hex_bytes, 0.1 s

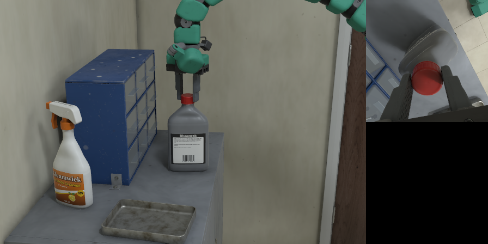R 9 422 1387, 0 100 0, 89 0 -45, 38. Camera 1547, 0 34 94, 100 1 0

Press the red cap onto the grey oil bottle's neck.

8008008008037FEAA7FEF
